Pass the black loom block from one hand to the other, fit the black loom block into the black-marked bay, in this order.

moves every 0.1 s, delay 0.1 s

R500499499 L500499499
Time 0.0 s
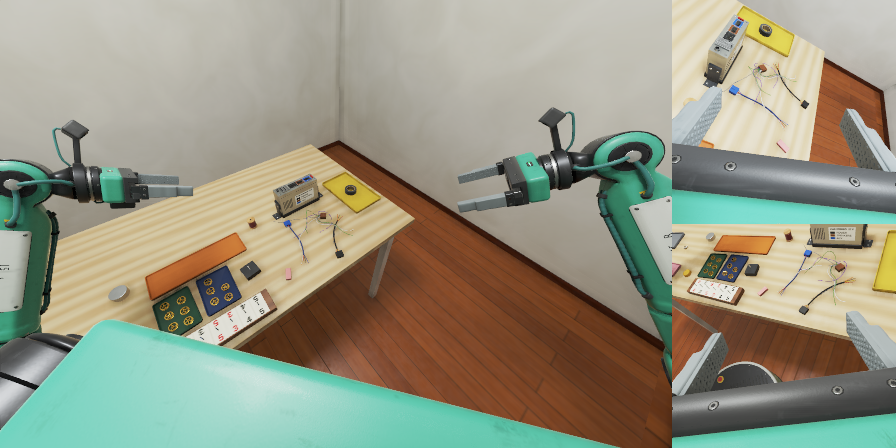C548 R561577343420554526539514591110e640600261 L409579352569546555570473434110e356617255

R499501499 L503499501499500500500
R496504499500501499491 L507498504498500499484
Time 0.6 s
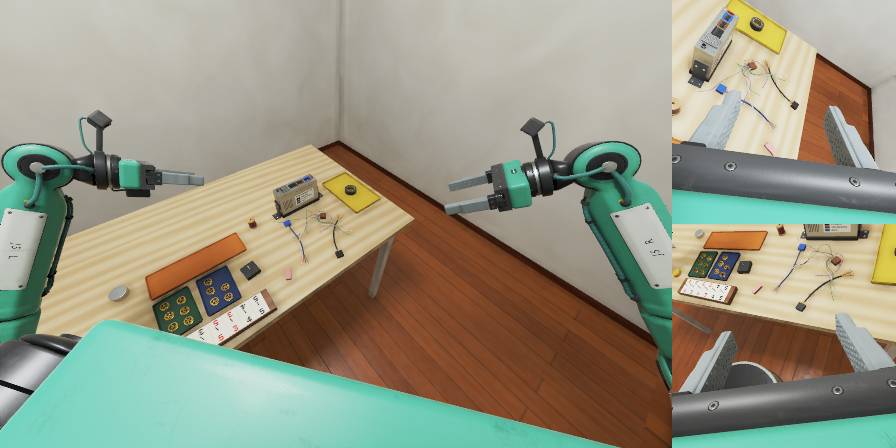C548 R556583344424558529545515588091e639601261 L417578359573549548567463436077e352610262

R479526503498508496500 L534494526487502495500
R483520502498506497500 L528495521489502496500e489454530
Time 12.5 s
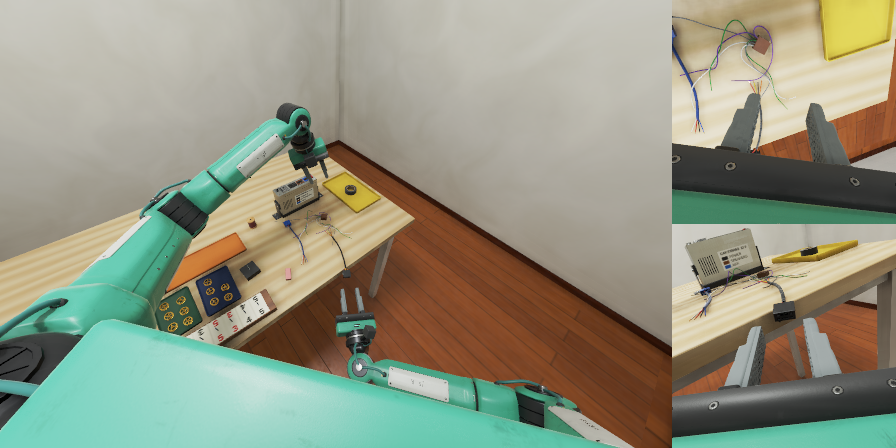C548 R507670333489498599599507511036e598643251 L481616407525596510593473525043e406591337

R498501517
R499500515
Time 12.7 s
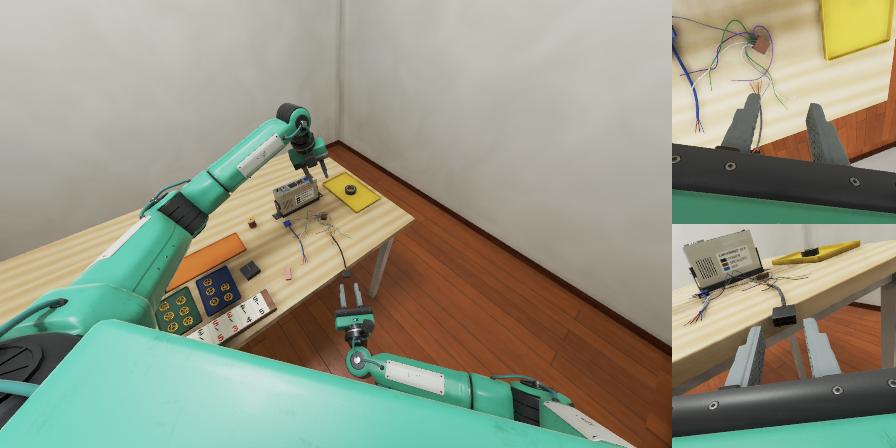C548 R507671337489497599599508511036e596643253 L481616407525596510593473525043e406591337

R499500512501500500500
R499499510
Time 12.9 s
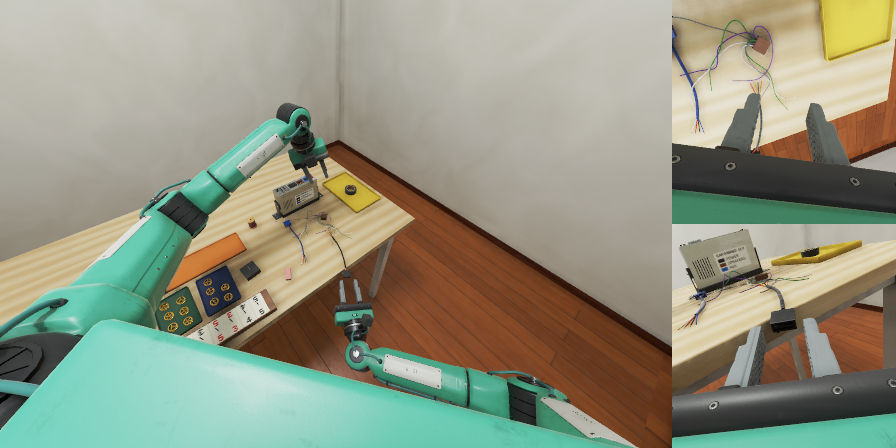C548 R506671341489497599599508511036e595643255 L481616407525596510593473525043e406591337

R499499509
R499499508
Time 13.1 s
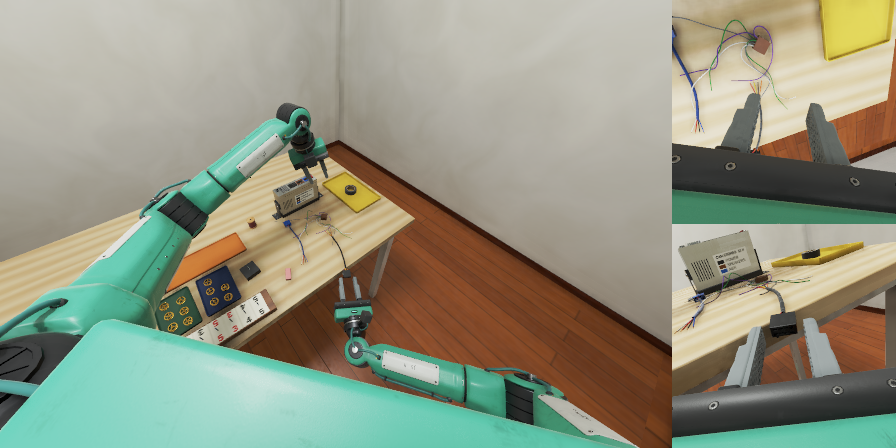C548 R506671343489496599599508511036e594643256 L481616407525596510593473525043e406591337

R500499506
R500499504
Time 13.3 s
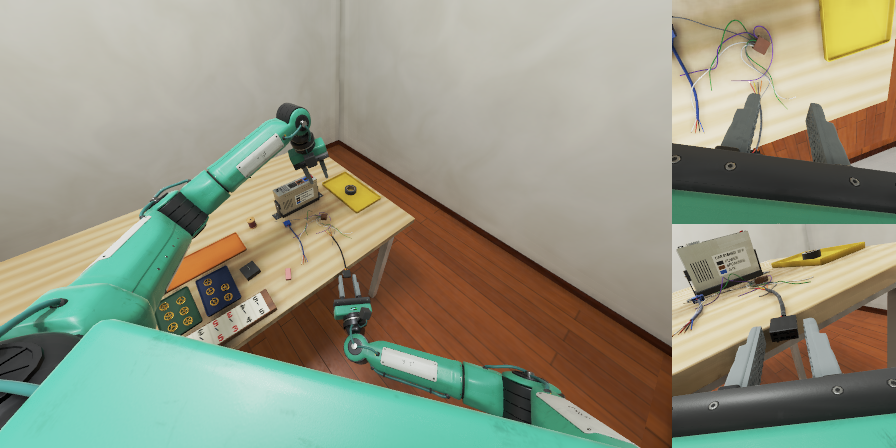C548 R506671345489496599599508511036e593643257 L481616407525596510593473525043e406591337

R500499502
R500499501
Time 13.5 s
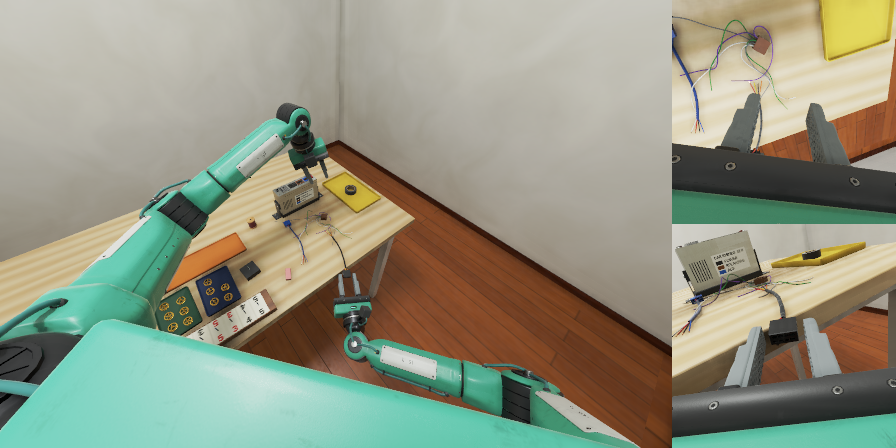C548 R506671346489496599599508511036e593643258 L481616407525596510593473525043e406591337

hold
R500499500
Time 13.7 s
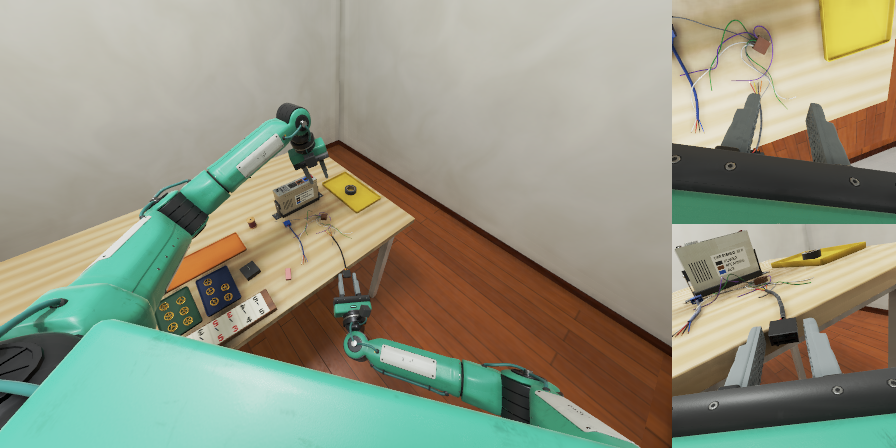C548 R506671346489496599599508511036e593643258 L481616407525596510593473525043e406591337

R500499500500500500464e500498504
Re500498504
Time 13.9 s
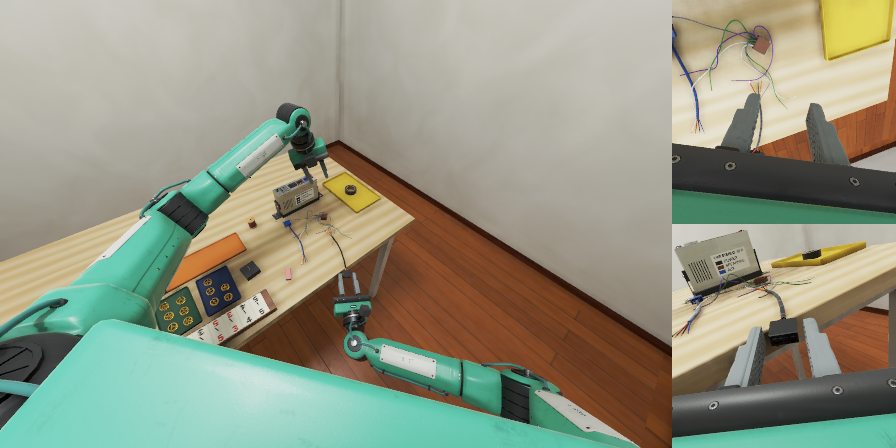C548 R506671346489496599599508511032e593643258 L481616407525596510593473525043e406591337

hold
hold
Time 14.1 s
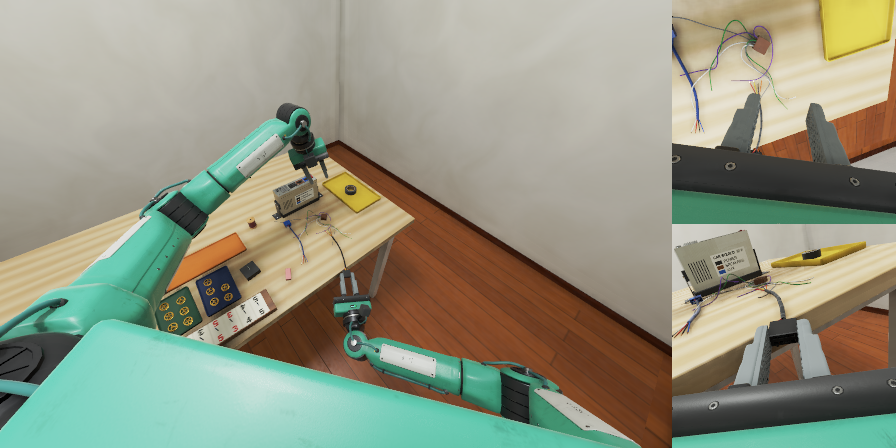C548 R506671346489496599599508511025e593642259 L481616407525596510593473525043e406591337

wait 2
R501496499 L501498498
R501492499 L501496497
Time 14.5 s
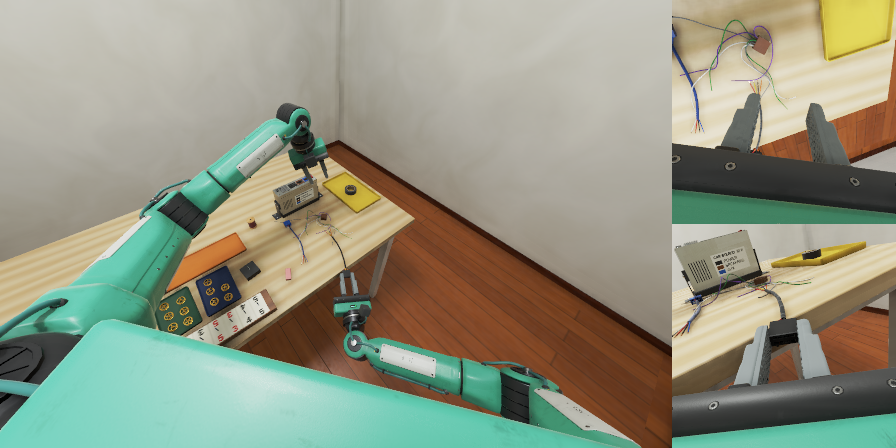C548 R506671346489496599599508511025e593642259 L481616407525596510593473525043e406591337

R500486499500500501500 L501494496499501499500
R500481500500499503500 L501493495498502498500
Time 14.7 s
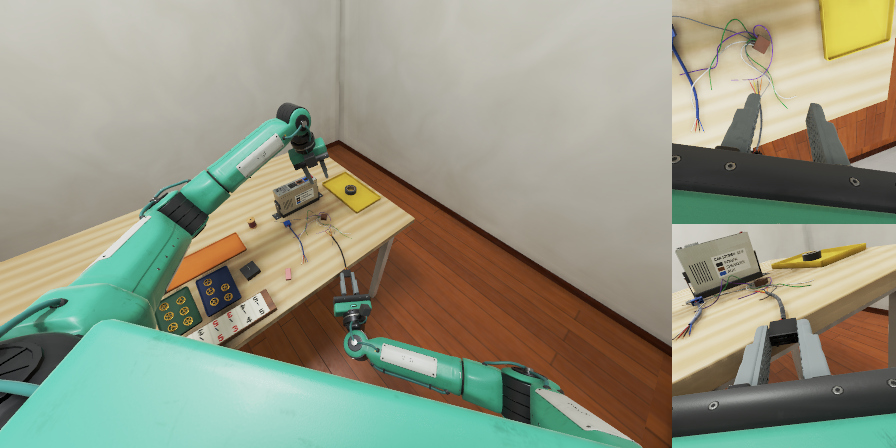C548 R506669346489496599599508511025e593642259 L481616407525596510593473525043e406591337

R499477502499498505500 L501491493498502498500
R498473504499497508500 L502490491498502498500
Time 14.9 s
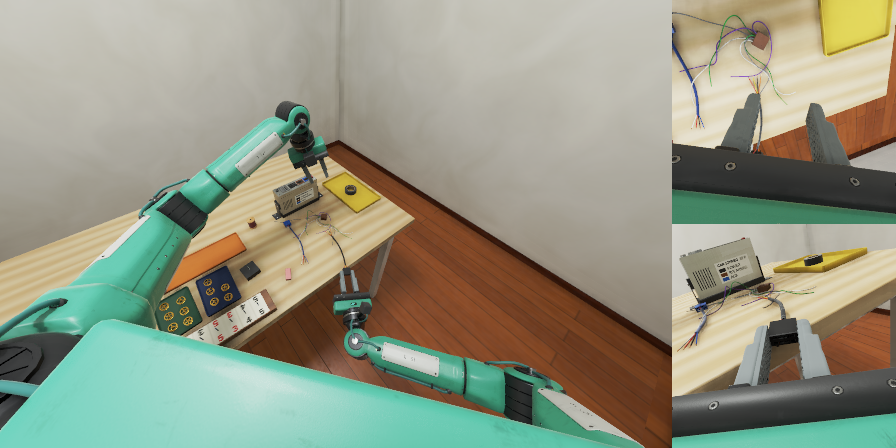C548 R505665346488497599599510512025e595642259 L481615406527596508593472524043e405591337

R497473505498496512500 L502489491497502498500
R497473507498494514500e509492509 L502489491497503498503
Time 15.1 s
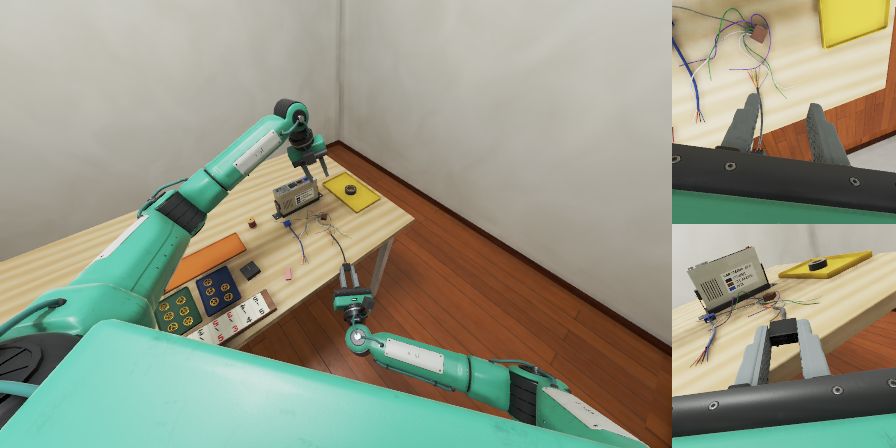C548 R505660348486497599598516514025e596641260 L481613404529596506593471523043e405590337

R497473508498493515500e510491511 L502490492497503498500
R496474508497493516500e508492509 L503490492497502498500
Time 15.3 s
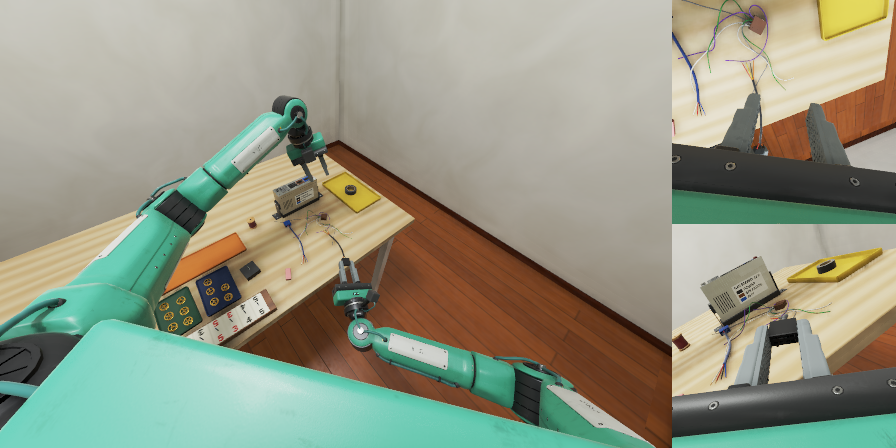C548 R504654349483497598595527518025e598639262 L482610403530595503593470522043e405590338

R496474508497493517500e506493507 L503489491498502498500
R496473508497493517500e506493507 L502489491498503498500
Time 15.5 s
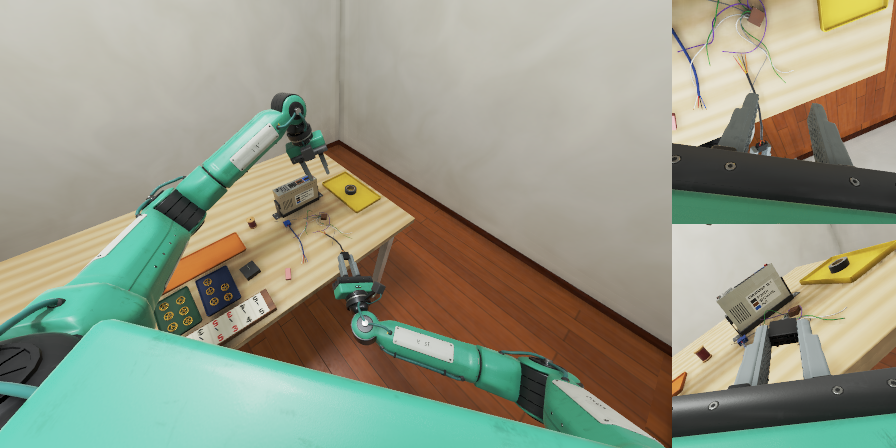C548 R503648351478497597590539522025e600637263 L482608401532595500593469521046e405589338

R496473508497494516500e505493507 L501489491497503499500
R496473509497494516500e504493507 L502489491497502498500
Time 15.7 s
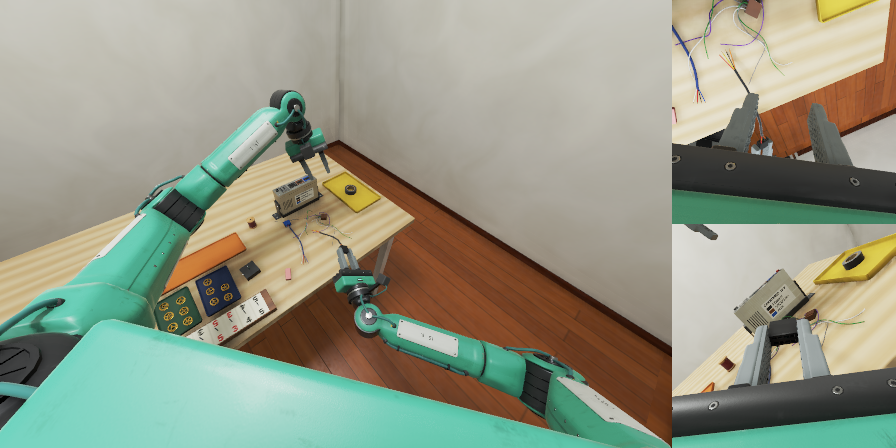C548 R502642353473496596582551525025e602636265 L483606399533594498593468520046e405589338

R496474508498493516500e504494506 L502490492497502498500
R497475507498493516500e503496505 L502490491497503498500
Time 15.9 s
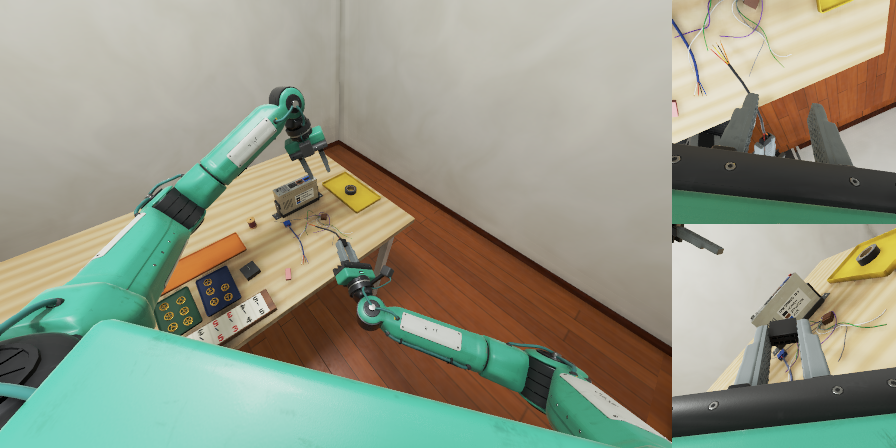C548 R501637356469495595574561527025e602634266 L483604398534594496592467519046e405589338

R497478506497493517500e502497504 L502488492498503498500
R497482504497493517500 L502489491498502498500e499493502
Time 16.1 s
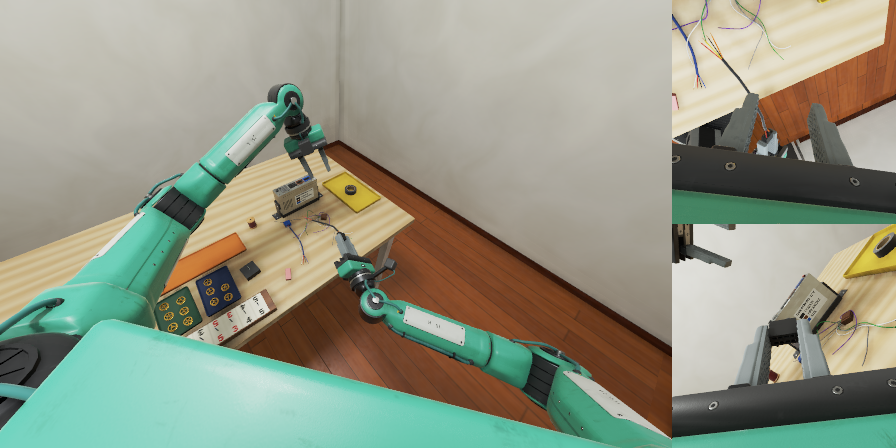C548 R500631358465492593564570530025e603633267 L483602396536593493592466517046e405588338

R498486503497494516500 L502490491497502498500e497490502
R498490502497494516500 L502490491497503498500e497491502
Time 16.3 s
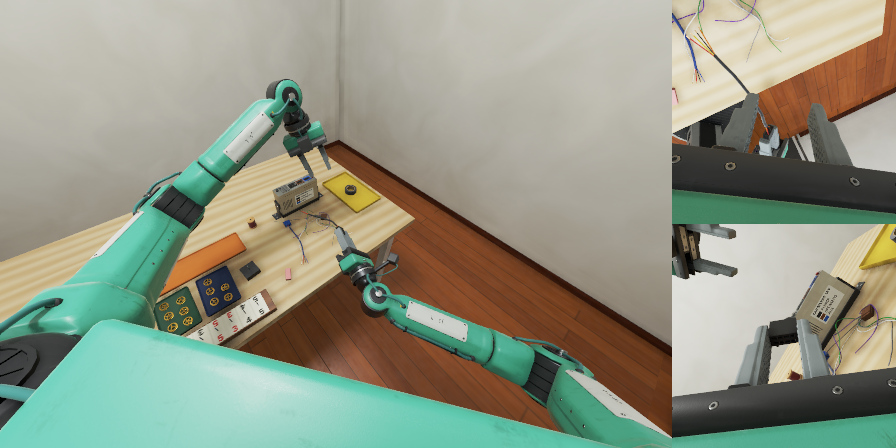C548 R500627359461490592553579531025e603633267 L484600394537592491592465516046e404587338

R499491501498493516500 L501491492498503498500e498493502
R499492500498493516500 L502492492497502498500e498494501
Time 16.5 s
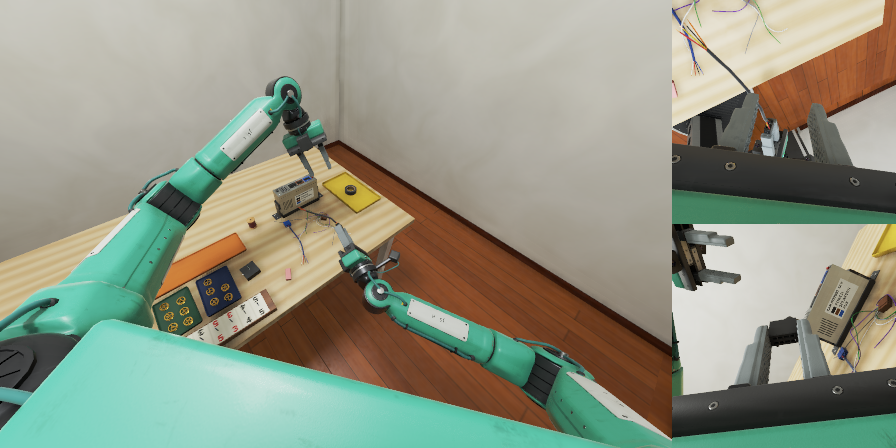C548 R499625360459487590541586531025e603634266 L484598393538592488592464515046e403585339

R500492500497494516500 L502494491497502498500e499495501
R500492501497494517500 L502495491498503498500
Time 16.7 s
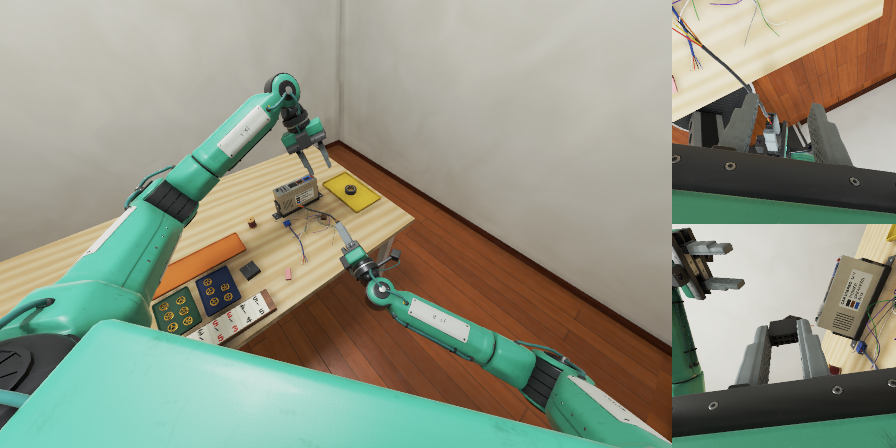C548 R499623360456483588528591531025e603635264 L484596391539591485592463514046e403583339

R499493501497493517500 L502495491498503498500
R499493501497493517500 L502495491497502498500e499496501
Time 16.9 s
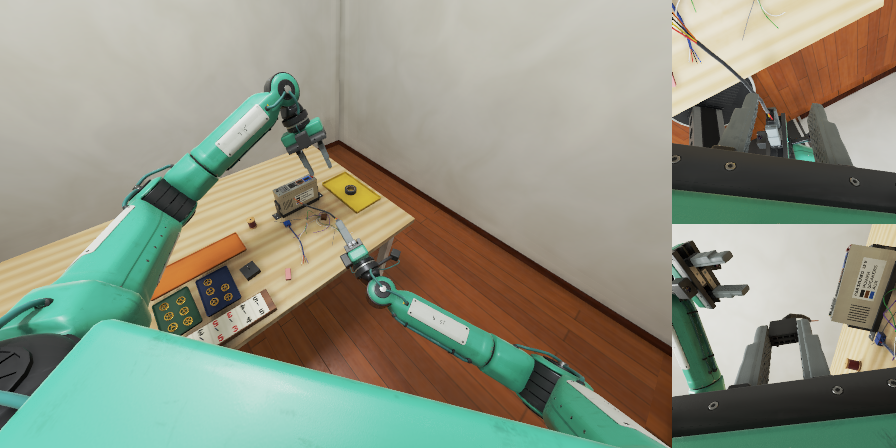C548 R499622360454480586515594530025e602637263 L485595390540590483591461513046e402583339

R500492500497494516500 L502496491497502498500e497494501
R501492500497494516500 L501495492497503498500e499495501
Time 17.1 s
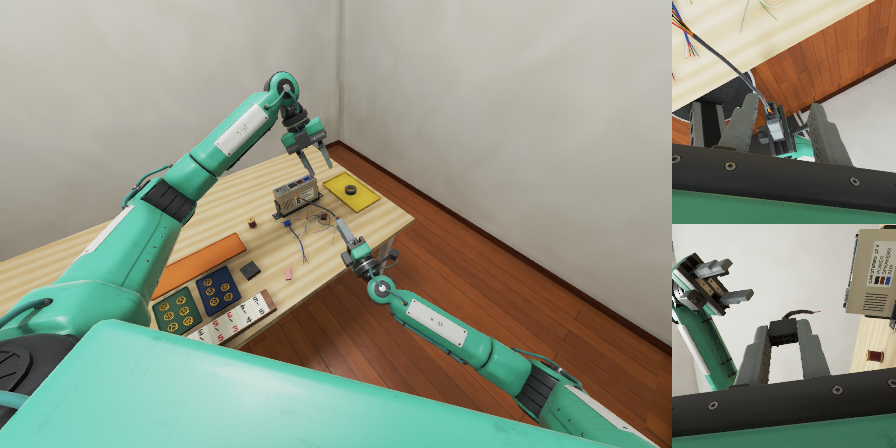C548 R498621361452476584501596528025e600638261 L485594388541589480591460512046e401582339

R500492501497493517500 L502495492497503498500e501497501
R500492501497493517500 L502496491498502498500
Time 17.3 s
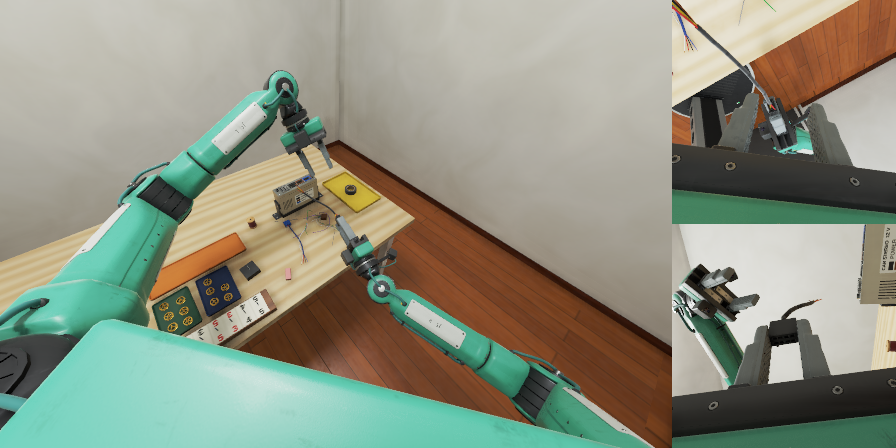C548 R498619361452472583487596525025e599639260 L485593386542588477591459511046e401581339

R500491501497493516500 L502496491498502498500
R500492501497494516500 L502495491497503498500
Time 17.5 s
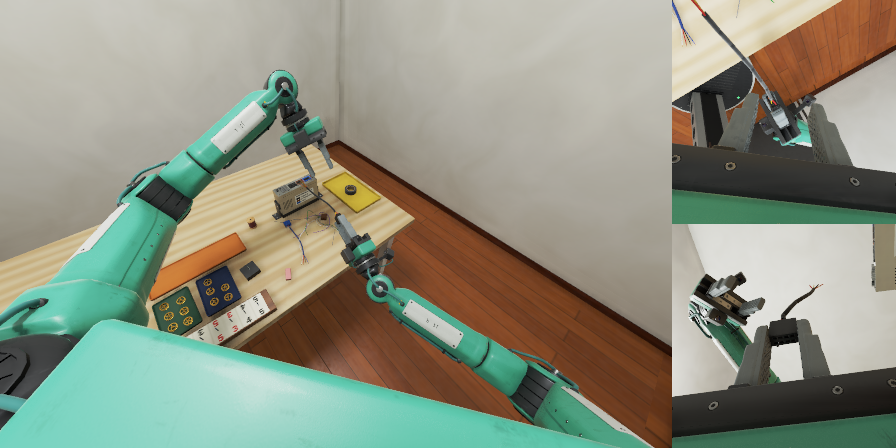C548 R498617362451467581474594522025e599639261 L486593385543587475590458510046e400581338

R500492500497494517500 L502495491497503498500
R501492500497493517500 L502496491497502498500e498497500
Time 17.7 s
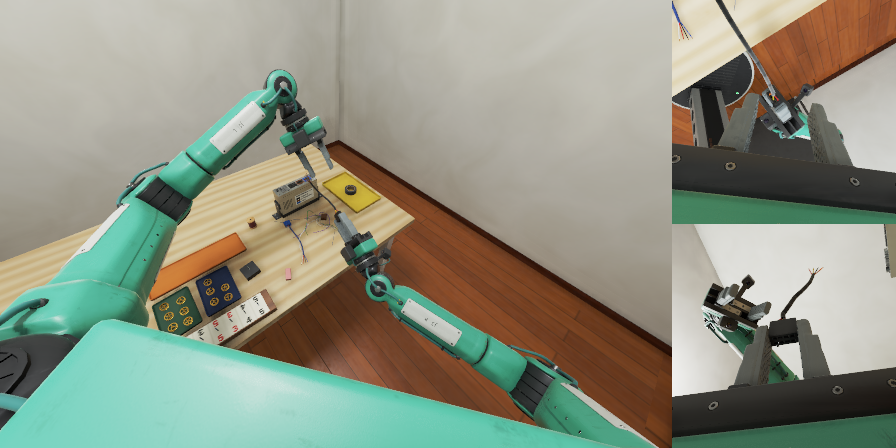C548 R498616362452463579461590518025e599638263 L486592383544585472590457509046e400581338

R501492501497493516500 L502496491497502498500e497493501
R501492501497493516500 L502495492498503498500e498493501
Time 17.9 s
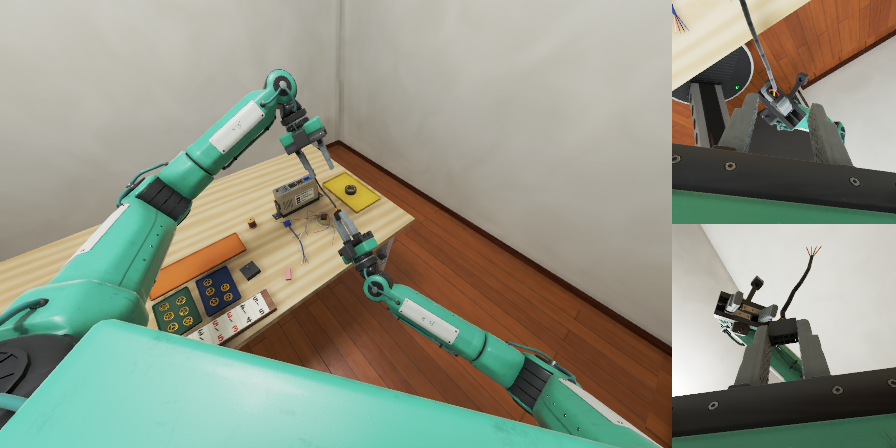C548 R498614362453459578449585514025e599637265 L486591381545584470589456509046e400581338

R501492501497494517500 L502495492498503498500
R501492501498494517500 L502496491498502498500
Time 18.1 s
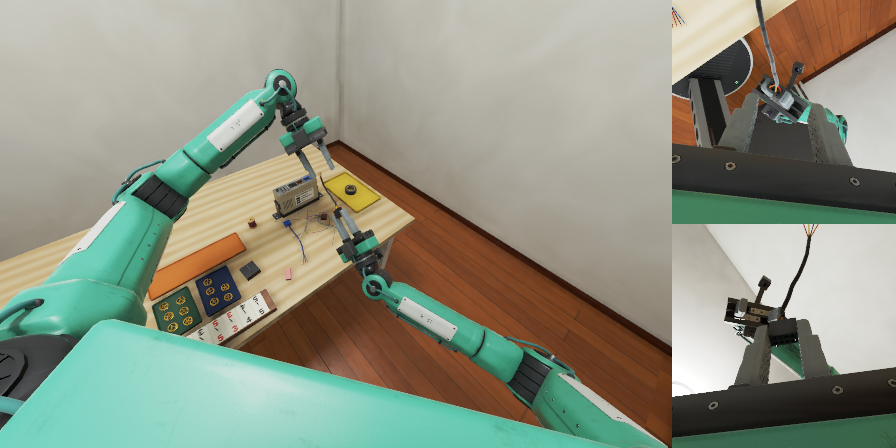C548 R498613363454455576438578509025e599636267 L487590380546583467589454508046e399579338

R501492501498493516500 L504501490498502498500
R501492501497493516500 L506505490498501499500
